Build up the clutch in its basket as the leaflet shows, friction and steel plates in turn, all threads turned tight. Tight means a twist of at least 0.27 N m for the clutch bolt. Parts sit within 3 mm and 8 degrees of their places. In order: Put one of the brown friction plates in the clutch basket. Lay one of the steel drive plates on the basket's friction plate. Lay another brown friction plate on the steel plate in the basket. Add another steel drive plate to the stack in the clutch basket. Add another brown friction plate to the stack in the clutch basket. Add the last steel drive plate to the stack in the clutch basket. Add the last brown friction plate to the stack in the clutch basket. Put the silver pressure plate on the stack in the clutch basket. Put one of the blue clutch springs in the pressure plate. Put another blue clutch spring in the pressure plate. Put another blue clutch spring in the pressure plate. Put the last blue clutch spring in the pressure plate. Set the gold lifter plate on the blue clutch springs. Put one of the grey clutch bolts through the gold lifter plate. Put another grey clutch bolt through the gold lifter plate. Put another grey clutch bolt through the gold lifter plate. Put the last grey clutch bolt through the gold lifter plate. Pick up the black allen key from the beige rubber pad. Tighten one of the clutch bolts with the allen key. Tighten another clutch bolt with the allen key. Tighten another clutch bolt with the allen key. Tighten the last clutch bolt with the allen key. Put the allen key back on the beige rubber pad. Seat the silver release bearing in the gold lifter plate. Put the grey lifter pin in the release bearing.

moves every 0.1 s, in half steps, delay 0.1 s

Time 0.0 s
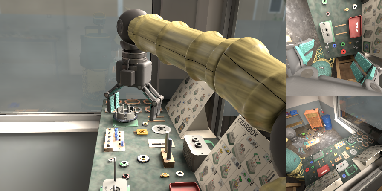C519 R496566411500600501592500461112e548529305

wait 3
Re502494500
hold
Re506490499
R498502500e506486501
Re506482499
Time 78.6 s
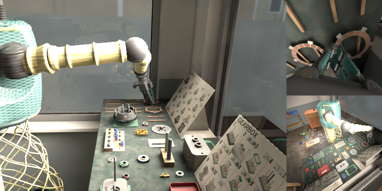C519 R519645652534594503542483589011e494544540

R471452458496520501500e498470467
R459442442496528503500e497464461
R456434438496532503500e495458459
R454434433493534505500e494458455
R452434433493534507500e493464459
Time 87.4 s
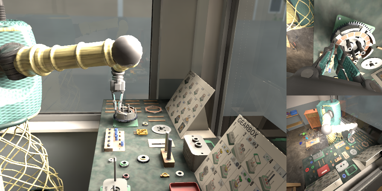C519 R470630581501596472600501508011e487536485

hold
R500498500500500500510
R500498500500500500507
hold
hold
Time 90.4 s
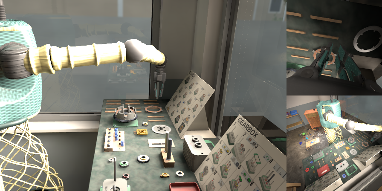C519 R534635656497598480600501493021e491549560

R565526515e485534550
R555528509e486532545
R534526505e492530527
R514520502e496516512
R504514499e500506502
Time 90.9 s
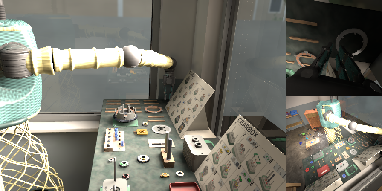C519 R549642660498598480600501493021e487559573

R500508500
R500504500
R500502500
hold
hold
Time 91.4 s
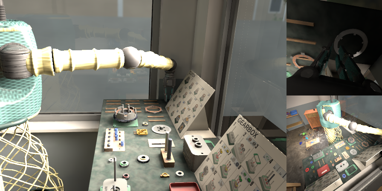C519 R550644660499598480600500493021e486560574

hold
hold
R498504500
R498512500
R500520502
R500524502
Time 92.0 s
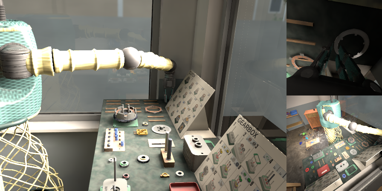C519 R550646660499598480600500493021e486561574

R498520500
R498514500
hold
R500508500
R500508500500498502490
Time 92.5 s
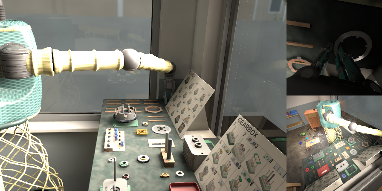C519 R550649660499598480600500493021e486563575

hold
hold
hold
R498506500498500500497
hold
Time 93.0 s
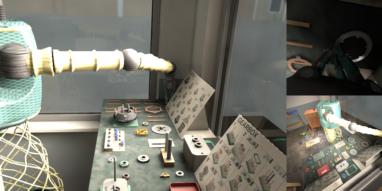C519 R550650660499598481600500494011e486563575

R498508500
R498510500
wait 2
R498500500
R498490500498498502513
R501484496500492502500
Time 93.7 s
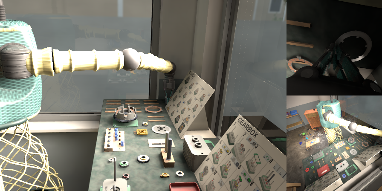C519 R550649660499598480600500494007e486562574

R503484494500484500500
R503488496500486500500
R502494500500492500500
hold
hold
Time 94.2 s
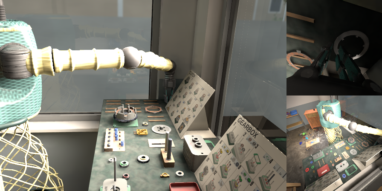C519 R551646659501598480600500504021e487560573

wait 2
R500510500
R500518498e500516500
R498522498e500518498
R498518500e500512502
R498512500e500512500
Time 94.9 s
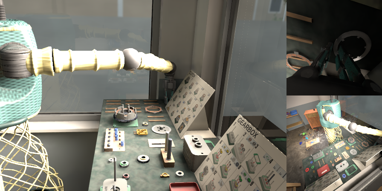C519 R551649659501598480600500504021e487562573

R498514500e500510502
R500514500498500502490
hold
hold
hold
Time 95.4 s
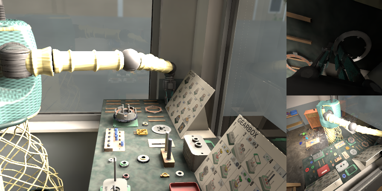C519 R551650659501598480600500503012e486563573

R496512499500500500497
hold
hold
R496500499
R496484501
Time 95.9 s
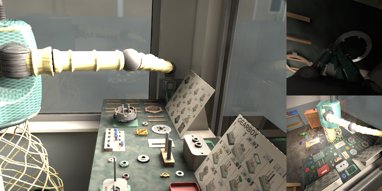C519 R551650659501598481600499503011e487563573

R498466500
R496454499
R482458498498500502500
R464470497
R438472496500498502500e514468455
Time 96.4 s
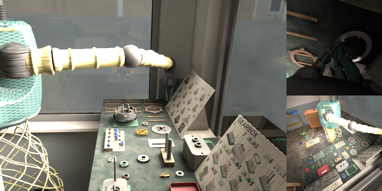C519 R548641659500598480600500504011e488555569

R416464491501498504500e518464444
R411458474e517458430
R415458456499500504500e517458422
R424460437499500506500e514460409
R433460425499500506500e512464407
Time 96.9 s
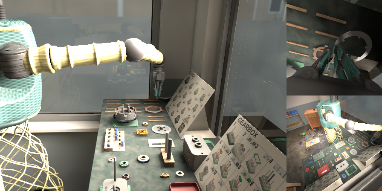C519 R528632653499598480600502505011e492546554

R438458419499498506500e509466406
R438460421499498506500e504470408
R436462421499500506500e500474407
R436464419499500506500e496474407
R436474417499500506500e494482408
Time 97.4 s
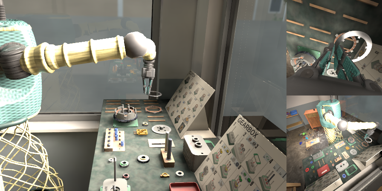C519 R510622631497598481600505506011e494536527

R435484417499500506500e492488410
R435492417e490494412
R433496414497498506500e488500412
R433498414e485506413
R433498414499500506500e481506415
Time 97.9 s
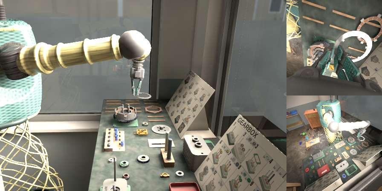C519 R492618608494598481599508507011e491534502

R433498416499500506500e479506416
R434500419499498506500e477510416
R441508426e477514428
R452518439e481516443
R473522464497500504500
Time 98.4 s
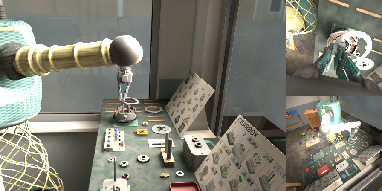C519 R475619585491598481599511508011e485536479

R490520487
R496514499
R498508500
R498504500
hold
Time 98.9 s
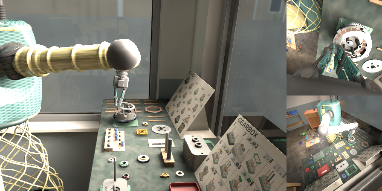C519 R471624580489597480599513508011e484538475

hold
hold
R500506500
R500514500
R500522502
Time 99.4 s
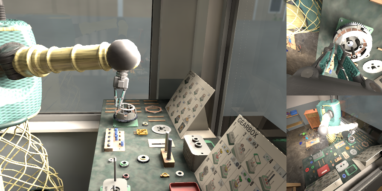C519 R471625580489597480599513508011e484539476

R500528502
R498524500
R498514500500500500500
R498506502
hold
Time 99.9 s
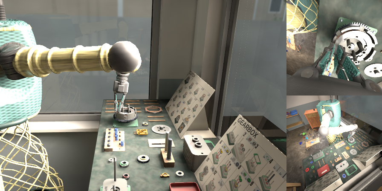C519 R471631580489597479599513508011e485540477

hold
hold
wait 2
R500500500500500500507
hold
hold
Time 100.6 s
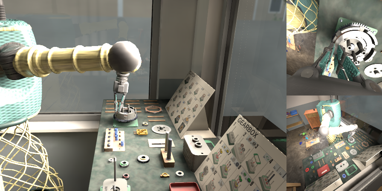C519 R471631580489597480599513508016e485540477

hold
R498492502e500504500
R498480502e498502498
R501470504500500500503
R509466509
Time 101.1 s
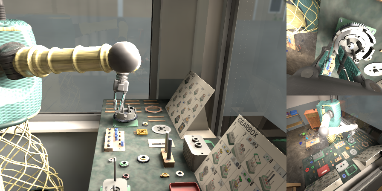C519 R471627581489597480599513508018e485540476

R521470525499500496500
R540484548497500492500
R554494566496500487500e523484572
R563498575496500485500e523488582
R566500579498500486500e521488586
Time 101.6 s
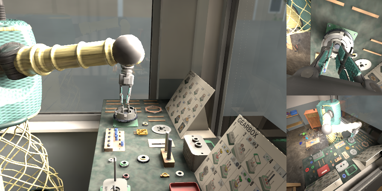C519 R481623592495597477599507508021e488536487

R568502580498500484500e517488585
R566512577496500483500e515492587
R564526577496500483500e514506589
R563538575498498484500e512514590
R561546571498498484500e509516586
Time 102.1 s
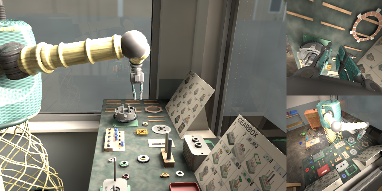C519 R500627613508596474599493507021e493534512

R554550562498500484500e506520577
R544552550500500486500e503522565
R530544534499498490500e502522545
R512534516
R502522502
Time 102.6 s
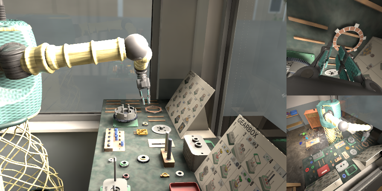C519 R511639627519594472598483508021e494540531

R498510500
hold
hold
R500500500
hold
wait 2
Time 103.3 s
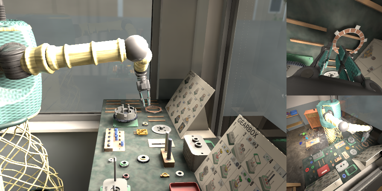C519 R512641627519594472598483509021e494541532

R498512500
R498524498
R498526500
R500522500e502516500
R500514500
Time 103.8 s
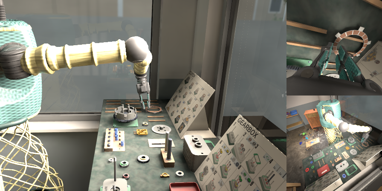C519 R511646627519594472598483509021e494543533

hold
hold
R498500500500500500486
hold
hold
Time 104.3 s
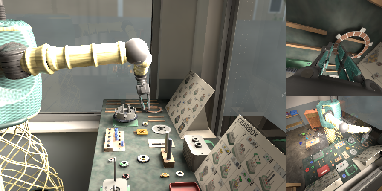C519 R511648627519594472598483509012e495544533

hold
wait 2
R500488502
R498474500
R495452495e498478484
R489432490500500502500e497470475
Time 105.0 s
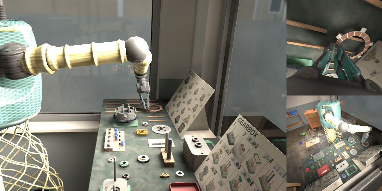C519 R511644627519594472598483509011e495543533

R486418486499502506500e494458467
R484410482499502506500e492454467
R477416477499500506500e493462463
R468432467499500506500e493470459
R454460449497500506500e493478447
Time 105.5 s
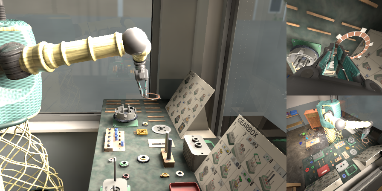C519 R506622621515595473599487508011e493532523

R442484436497500506500e494492437
R433494428499500506500e493498432
R431498426499500508500e491500432
R429500426e489500432
R431500426497502506500e487500430
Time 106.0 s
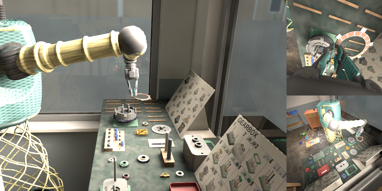C519 R489618603511595472599491509011e491529506

R431500426497502508500e487506432
R433502428499500508500e485508433
R440510435499500506500e486510442
R451516447497500506500e490514456
R470520470
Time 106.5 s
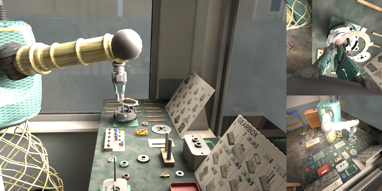C519 R472619584507596472600496508011e487531487

R485522488
R494516497
hold
hold
hold
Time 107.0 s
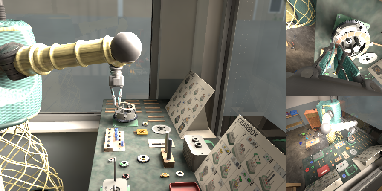C519 R469623581505595471600497509011e487533485

hold
R502508500
R502516500
R500522500
R500526500
R498524502e505516507
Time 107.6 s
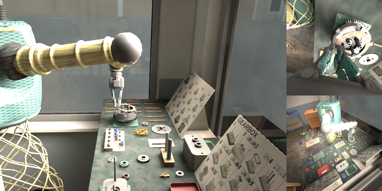C519 R469626581505595471600497509011e487534485

R498516502
R498506500
hold
hold
hold
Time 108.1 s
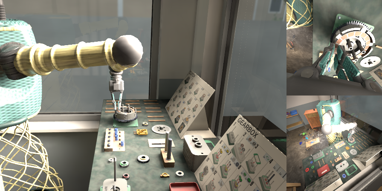C519 R469630581505596471600497509011e488536486

R500500502500500500510
R500500500500500500507
R498500500
hold
R500498502
